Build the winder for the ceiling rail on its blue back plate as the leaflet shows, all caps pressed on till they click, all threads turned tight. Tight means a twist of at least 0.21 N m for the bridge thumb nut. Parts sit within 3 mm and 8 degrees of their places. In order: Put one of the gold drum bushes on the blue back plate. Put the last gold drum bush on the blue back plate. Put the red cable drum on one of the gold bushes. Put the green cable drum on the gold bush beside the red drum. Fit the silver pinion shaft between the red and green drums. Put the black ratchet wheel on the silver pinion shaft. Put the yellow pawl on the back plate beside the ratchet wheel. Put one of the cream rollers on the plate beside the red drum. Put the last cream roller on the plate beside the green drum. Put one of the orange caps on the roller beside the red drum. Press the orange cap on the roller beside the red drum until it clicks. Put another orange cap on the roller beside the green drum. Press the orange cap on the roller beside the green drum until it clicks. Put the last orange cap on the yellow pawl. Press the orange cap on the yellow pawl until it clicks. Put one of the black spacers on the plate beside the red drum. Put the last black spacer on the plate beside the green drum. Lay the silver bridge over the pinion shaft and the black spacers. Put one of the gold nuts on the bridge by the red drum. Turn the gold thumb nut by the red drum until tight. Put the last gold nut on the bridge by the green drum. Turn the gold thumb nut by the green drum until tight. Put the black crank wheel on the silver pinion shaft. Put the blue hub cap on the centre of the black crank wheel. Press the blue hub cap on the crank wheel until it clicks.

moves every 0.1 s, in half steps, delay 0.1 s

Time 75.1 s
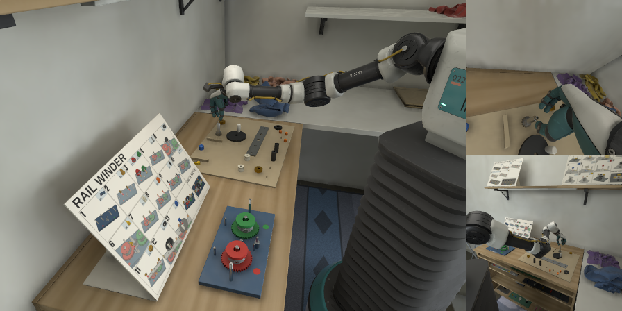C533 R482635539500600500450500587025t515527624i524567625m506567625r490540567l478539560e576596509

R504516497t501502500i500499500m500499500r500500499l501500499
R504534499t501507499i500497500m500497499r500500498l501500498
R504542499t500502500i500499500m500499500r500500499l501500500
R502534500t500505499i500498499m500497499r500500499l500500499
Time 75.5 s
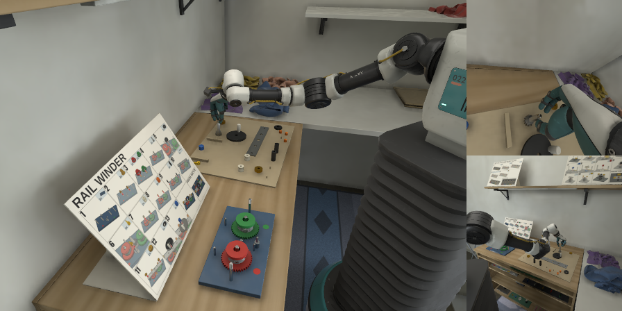C533 R482641539500600500450500587019t515531624i524565625m506565625r490540565l479539559e576598507

R502518498t500499500i500499500m500499500r500500501l500500501
R504504497t500504499i500497499m500498499r500500499l500500499
Rt501507498i499496499m500497499r500500497l500500497
Rt500499500i500501500m500500501r500500501l500500501
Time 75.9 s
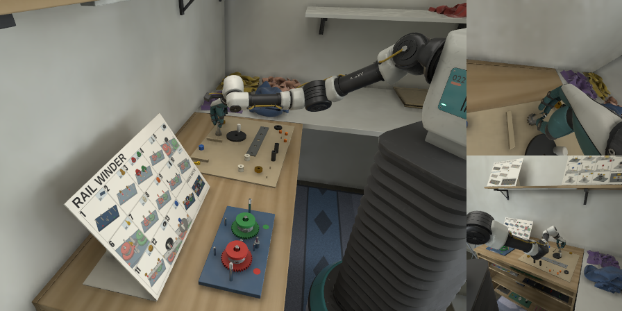C533 R482644539500600500450500587014t515533623i523562624m506563624r490540565l479539558e576599506

R502494500t500501500i500500501m500499500r500500501l500500501
Rt500504499i500498500m500497499r500501498l500501498
Rt501507498i500496499m500496498r500500497l501501497
Rt500506499i500497499m500497499r500500497
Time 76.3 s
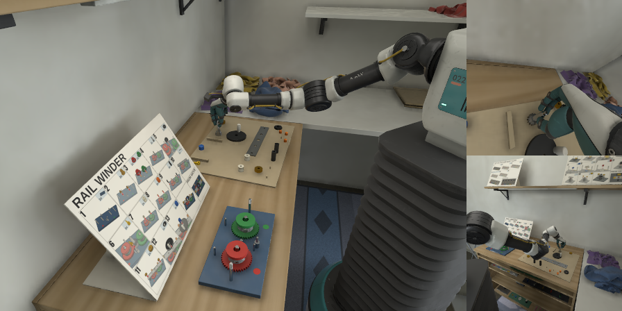C533 R482644539500600500450500587009t516537622i523561625m506560624r490541563l478540557e576599506

Ri500497499r500500497l501501498
R504492499t500504499m500498500l500500498
R504476499m500497500r500500497l500500498
R504452499t500505499i499497500r500501497l500500498
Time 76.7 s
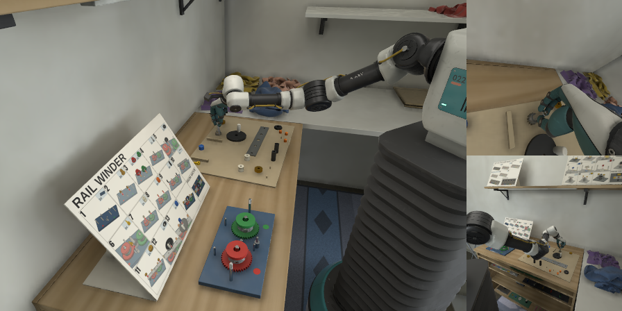C533 R482643539500600500450500587006t516539622i524559624m506559624r490540560l479540554e576599507

R502424500t500503499i499498500l500501498
R504408497t500502500l500501498
R504416497498500500500t500504499r499501498
R504440499t500505498i500497499l500501499
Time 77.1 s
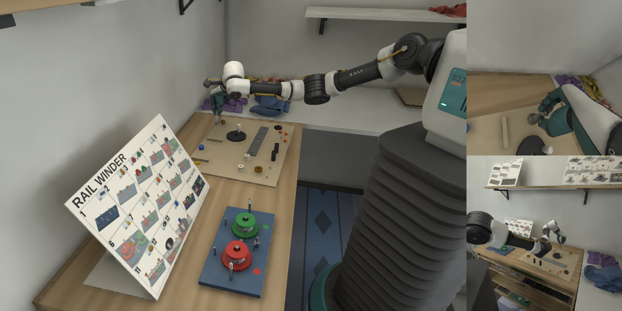C533 R482628539500600501450499587006t516538623i523559625m506559624r490541557l478541552e576595511

R504468499t501506498r499501499
Rt500507498i500496499m500496499r500501499
Rt500506498
hold
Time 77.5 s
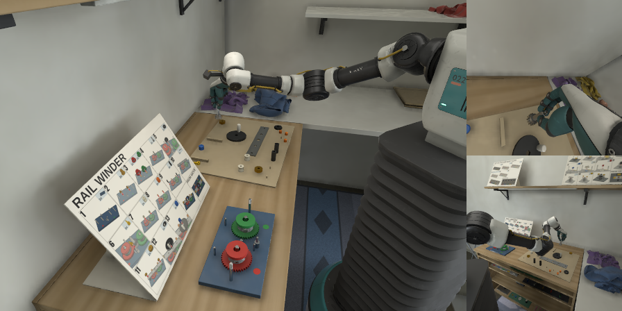C533 R482623539500600500450500587004t516539623i524558625m506558625r490543556l478542551e575591513

R503496495t500507498
R505494481500494500500
R508494464500484502500m500496498
R510496445500474502500
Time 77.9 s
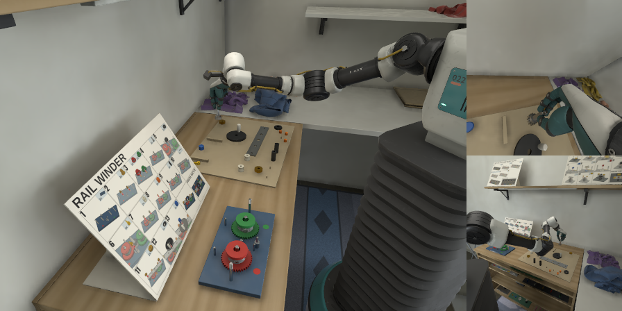C533 R483623535500600500446500584004t516539623i524558625m506558625r490543556l478542551e577592514

R513496428498466500500
R513494418498462500500
R513494414498462500500
R513496414498462500500
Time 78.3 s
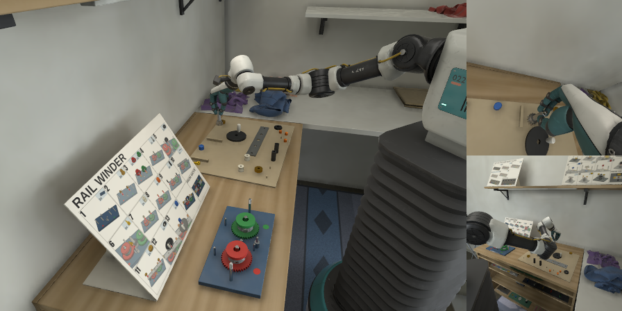C533 R485623520499600499426500567004t516539623i524558625m506558624r490543556l478542551e583592519

R513496414498462500500
R513496416498462502500
R513496416498462502500
R513496414498460500500
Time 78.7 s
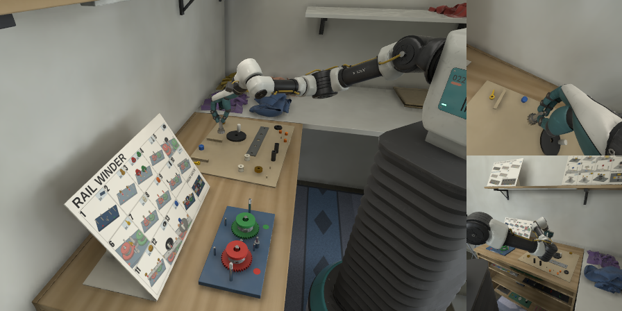C533 R487623504498600499412499547004t516539623i524558625m506558624r490543556l478542551e585593520

R513496414500462500500
R511496415500462502500
R511496415498462502500
R511496417498462502500
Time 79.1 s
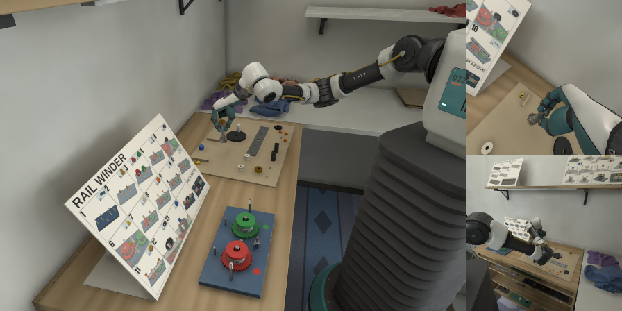C533 R489623484498600498402498518004t516539623i524558625m506558624r490543556l478542551e585601513

R513496416498462500500
R513496416500462500500
R513496416500462502500
R513496414498462502500
